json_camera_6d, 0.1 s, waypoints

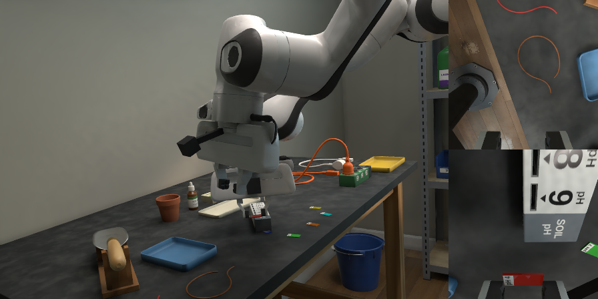R 73 148 973, 10 99 -5, 99 -10 1, 30. L 13 62 723, -8 99 7, -57 -11 81, 35. Camera 361, -9 -98 -15
{"right": {"position": [0.073, 0.148, 0.973], "rotation": [-0.002, 0.055, 0.998, 0.995, -0.103, 0.008], "gripper": 0.030}, "left": {"position": [0.013, 0.062, 0.723], "rotation": [-0.815, -0.022, -0.579, -0.574, -0.106, 0.812], "gripper": 0.035}}

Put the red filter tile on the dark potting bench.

{"right": {"position": [0.058, 0.165, 0.877], "rotation": [0.193, 0.045, 0.980, 0.980, -0.066, -0.189], "gripper": 0.027}, "left": {"position": [0.014, 0.077, 0.707], "rotation": [-0.939, -0.075, -0.334, -0.321, -0.147, 0.936], "gripper": 0.035}}
